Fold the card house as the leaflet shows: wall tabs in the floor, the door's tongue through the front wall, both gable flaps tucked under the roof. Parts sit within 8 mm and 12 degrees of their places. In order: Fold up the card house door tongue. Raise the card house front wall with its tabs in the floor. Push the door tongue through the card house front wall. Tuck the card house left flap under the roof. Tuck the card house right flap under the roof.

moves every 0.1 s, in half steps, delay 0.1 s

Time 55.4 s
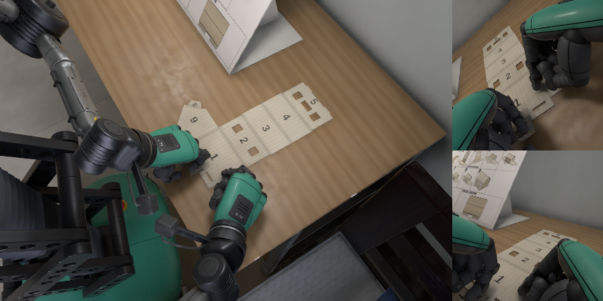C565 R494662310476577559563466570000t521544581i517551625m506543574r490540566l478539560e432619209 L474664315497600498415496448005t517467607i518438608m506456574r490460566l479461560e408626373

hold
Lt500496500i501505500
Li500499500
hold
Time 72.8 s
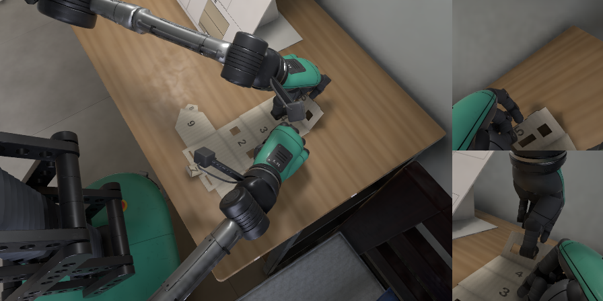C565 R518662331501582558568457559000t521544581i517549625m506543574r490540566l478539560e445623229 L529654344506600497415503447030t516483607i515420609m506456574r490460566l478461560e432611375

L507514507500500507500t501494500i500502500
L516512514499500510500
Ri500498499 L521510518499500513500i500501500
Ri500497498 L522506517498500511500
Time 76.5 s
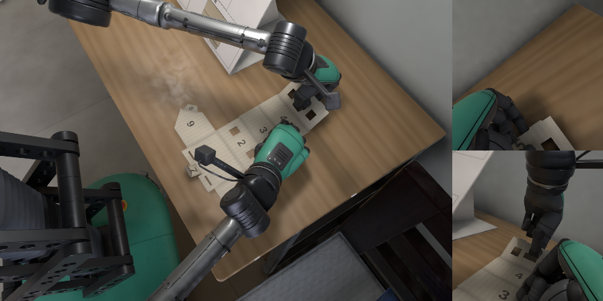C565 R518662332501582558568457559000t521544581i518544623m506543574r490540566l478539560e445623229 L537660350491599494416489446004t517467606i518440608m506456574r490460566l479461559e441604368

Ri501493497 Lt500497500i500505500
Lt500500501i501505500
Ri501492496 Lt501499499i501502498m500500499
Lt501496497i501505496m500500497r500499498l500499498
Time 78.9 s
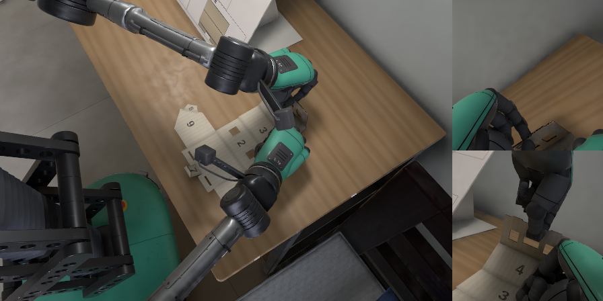C565 R518662332501582558568457559000t521544581i518543623m506543574r490540566l478539560e445623229 L526647343510599506416512446000t518462606i519448607m507455563r490457556l478458550e431611376

hold
hold
hold
L514508508495500510500
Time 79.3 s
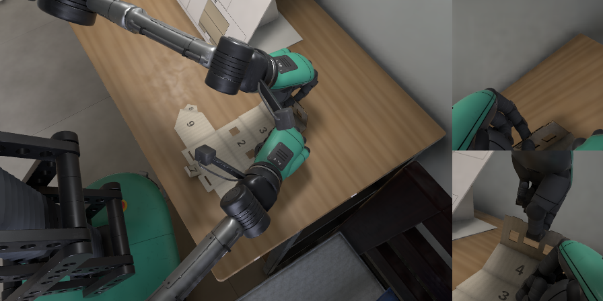C565 R518662332501582558568457559000t521544581i518543622m506543574r490540566l478539560e445623229 L526647343510599506417512446000t518462606i519448607m507455563r490457555l478458550e431611376

L529518515488500519500
R497514495 L532524517486502523500
R497510495 L529524515487502520500
R497502495 L517514508491500513500
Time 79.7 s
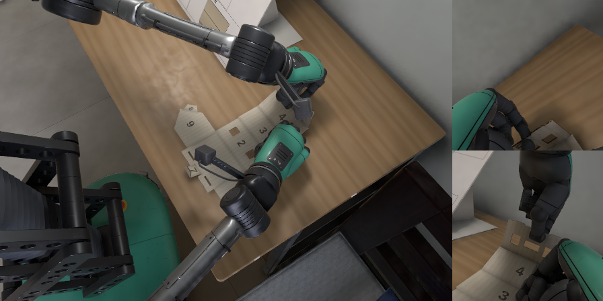C565 R518662332501582557568457559000t521544581i518542622m506543574r490540566l478539560e445623229 L531651346496600498415495447000t518462606i519448607m507455563r490457555l478458550e436607373

R495494492
R485484472501490509500
R473474451503478519500i499502501 L498500501
R465474437505474523500i498508504
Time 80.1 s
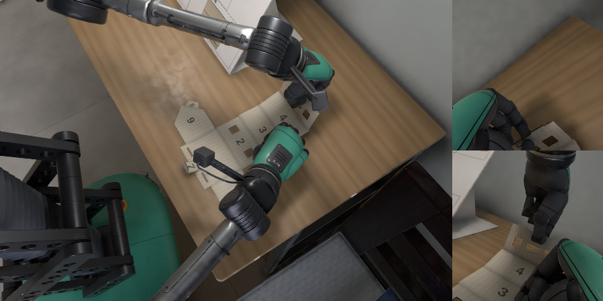C565 R515659326492582557567462564000t521544581i519538620m506543574r490540566l478539560e446621223 L532652346494600496416493446000t518462606i519448608m507455563r490457555l478458550e437606372

R458476437507476522500i498509504
R447486443503482517500i499507503
R438494451502488511500i500502501
R431502458
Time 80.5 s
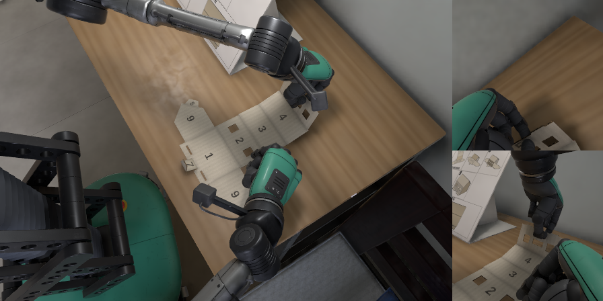C565 R506656316476578557562467571000t521544581i518546624m506543574r490540566l478539560e442617212 L532652346494600496416493446000t518462606i519448608m507455563r490457555l478458550e437606373

R434506466501496502500i500501500
R457506480
R483502492
hold
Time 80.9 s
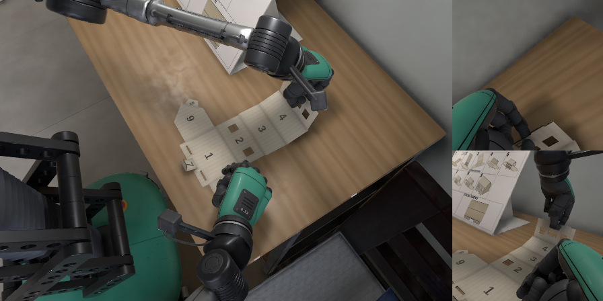C565 R495656310474578557561467572000t521544581i518548624m506543574r490540566l478539560e436615205 L532652346494600496416493446000t518462606i519448608m507455563r490457555l478458550e437606373

R501500502
hold
hold
L500498500
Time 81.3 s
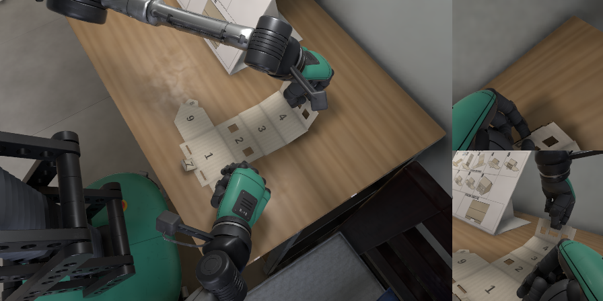C565 R495656310474578557561467572000t521544581i518548624m506543574r490540566l478539560e436615205 L532652346494600496416493446000t518462606i519448608m507455563r490457555l478458550e437606373

L498498501
hold
hold
hold
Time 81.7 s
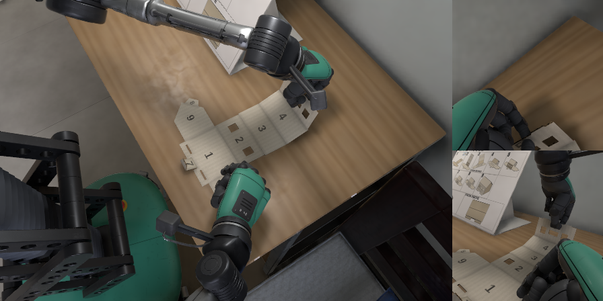C565 R495656310474578557561467572000t521544581i518548624m506543574r490540566l478539560e436615205 L532652346494600496416493446000t518462606i519448608m507455563r490457555l478458550e437606373

R493510504500504500500
R489518509500508500500
R485524514501510502500
R487520513501510502500
R491514508500506500500
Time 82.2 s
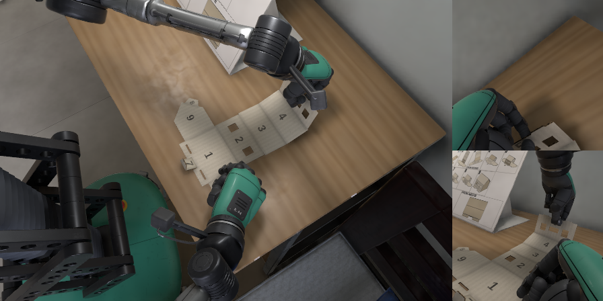C565 R493660312476577559565468569000t521544581i518548624m506543574r490540566l478539560e433617206 L532652346494600496416493446000t518462606i519448608m507455563r490457555l478458550e437606373

hold
hold
hold
R500502500
R500508500
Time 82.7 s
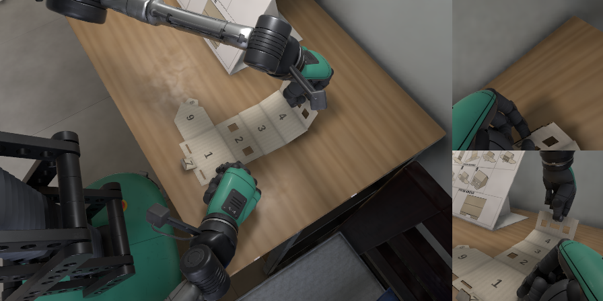C565 R492662313478577559566467567000t521544581i518548624m506543574r490540566l478539560e432617206 L532652346494600496416493446000t518462606i519448608m507455563r490457555l478458550e437606373

R500512500
R499516498i499503501
Lt501492495i501506498
hold
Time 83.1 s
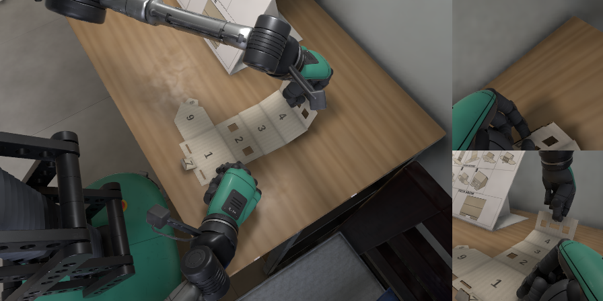C565 R492662313478577560566466567000t521544581i518548624m506543574r490540566l478539560e432617207 L531652346494600496416493446000t518461606i519448608m507455563r490457555l478458550e437606373

R500516500
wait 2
R499518498i499503501 L496478498505508492500
L489452493509514485500
L479436490510512482500
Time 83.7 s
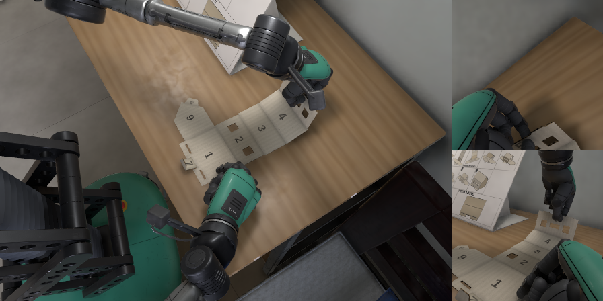C565 R492662313478577560566466567000t521544581i518547624m506543574r490540566l478539560e432618207 L531649346498600499414497449000t518462606i519448608m507455563r490457555l478458550e435607375

R499516498 L471432485510504482500e485500529
L467430481510500482500
Ri499503501 L463432479512500481500
L452440473512500481500
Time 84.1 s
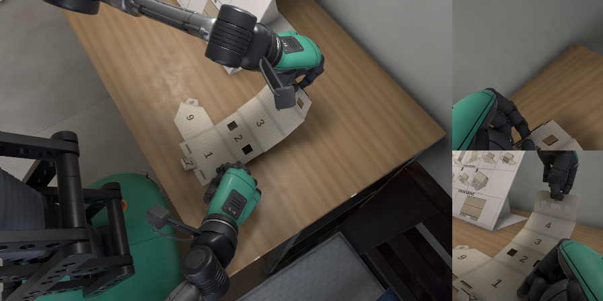C565 R492662313478577560566466567000t521544581i517547624m506543574r490540566l478539560e432617207 L525634342511599506413513453000t518462606i519448608m507455563r490457555l478458550e432608380

Ri499502500 L446446470512500481500
L439454468512500481500
L435460465510500479500
Ri499502501 L432468463510500479500t501490495i501507496e489508505
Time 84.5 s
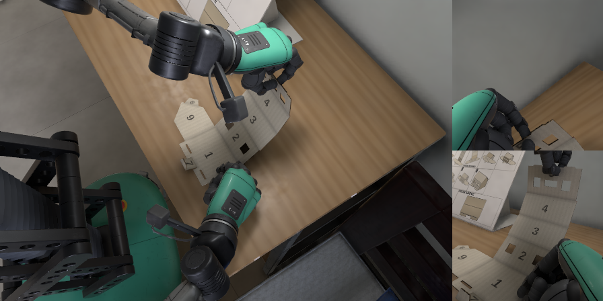C565 R492662313478577560566466567000t521544581i517548624m506543574r490540566l478539560e432617207 L511622335528595515417532455000t518462606i519449608m507455563r490457555l478458550e428611382

Ri500496499 L430476461512500478500e492508503
Ri501494498 L429484462513498480500e491510496
R499516498i500497499 L428494461513498480500e488516489
Ri500495498 L427502459512500478500e474528478
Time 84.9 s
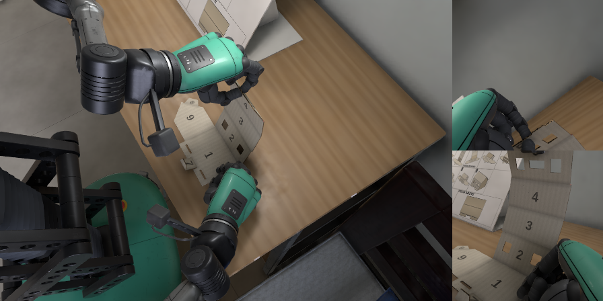C565 R492662313478577560566466567000t521544581i517546624m506543574r490540566l478539560e432617207 L497618328543588523423548458000t518461607i519448609m507455563r490457555l478458550e426613382

Ri501495498 L425510460510500479500e459544469
Ri501494498 L425518460512500481500e447548465
Ri501493497 L434524464510500482500e445544466
Ri501491496 L459518476507500489500e461528480
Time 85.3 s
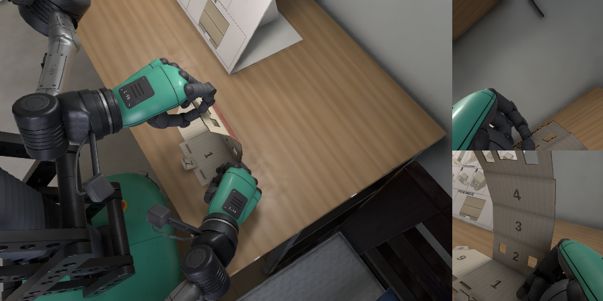C565 R492662313478577560566466567000t521544581i518546624m506543574r490540566l478539560e432618207 L483620320554579529430561462000t518461607i519448609m507455563r490457555l478458550e416622375

Ri501492496 L486510492
L500504500
hold
Ri502492496
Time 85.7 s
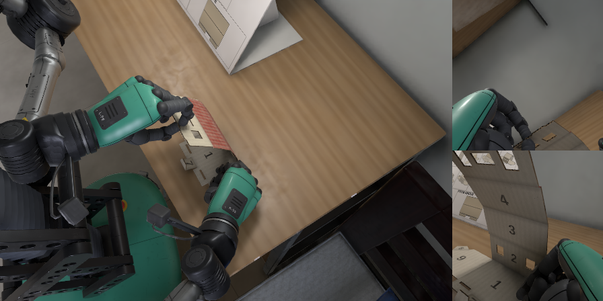C565 R492662313478577560566466567000t521544581i518545623m506543574r490540566l478539560e432618207 L480621318557577530433564463000t518461607i519448609m507455563r490457555l478458550e414623374

L513498506498500504500
Ri501491496 L546486523494500513500e502500499
L578478541488500522500e513494501
Ri501491495 L592484548486500526500e524488504
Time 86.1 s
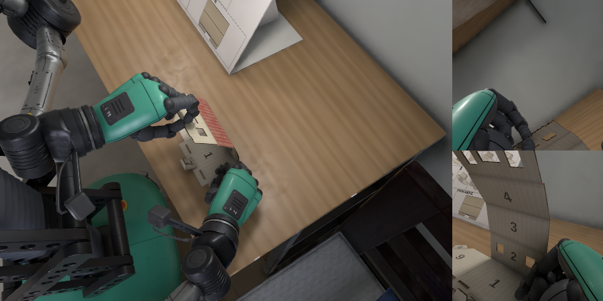C565 R492662313478577560566466567000t521544581i518544623m506543574r490540566l478539560e432618207 L486620321552581528429559462000t518461606i519448609m507455563r490457555l478458550e415623374

R498518497i502491496 L596494550486500526500e528482503
L593508550485500529500e527482502
Ri502492496 L590518549484500527500e529482501
L586528545486500526500
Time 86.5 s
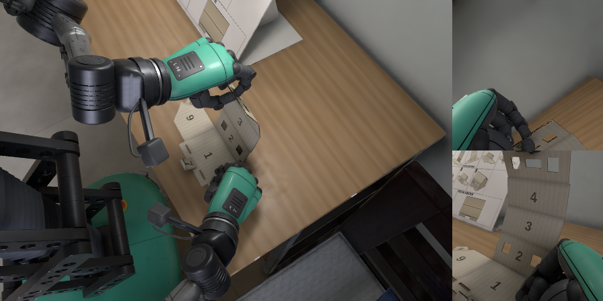C565 R492662313478577560566466567000t521544580i518542622m506543574r490540566l478539560e432618207 L504620331535592519419540456000t518461606i519448609m507455563r490457555l478458550e421619374

Ri501494497 L572530539488500522500
R497516495 L541520524
hold
Ri501495497 L501500502500500500500
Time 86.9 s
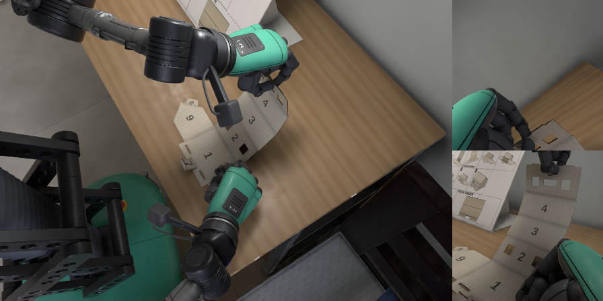C565 R492662313478577560566466567000t521544581i518542622m506543574r490540566l478539560e432618207 L515625337523597513415526454000t518461606i519448609m507455563r490457555l478458550e425617373

hold
Ri501495497
hold
Ri501494497 Lt501492495i501506497
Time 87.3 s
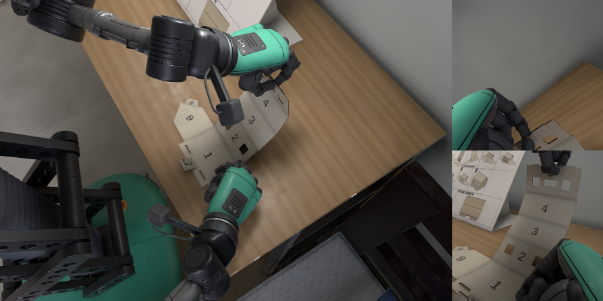C565 R492662313478577560566466567000t521544581i518543622m506543574r490540566l478539560e432618207 L515625338523597513415526454000t518461606i519448609m507455563r490457555l478458550e425617373

Lt501499504i499496508m500502508r500502503l500501501
Ri501493497 Lt499518516i497475517m499499532r500506524l503507509
Ri502492497 Lt497539518i500456515m497468556r498485556l503503535
Ri502492496 Lt496545510i500460506m496444550r496445560l498475554
Lt499531501i505474498m499449526r498432536l490435540
